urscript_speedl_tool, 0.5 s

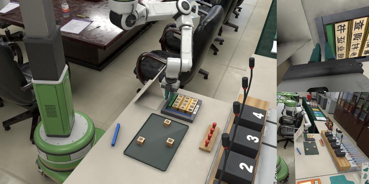R 203 1004 1269, 0 100 0, 90 0 -43, 17. Base. Camera 1042, 2 61 80, 100 -3 0

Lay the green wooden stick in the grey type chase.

speedl(in_tool([0.000, 0.015, -0.001, 0.00, 0.00, 0.00]), a=5)
rq_move(209)
set_base([0.000, 0.000, 0.000])
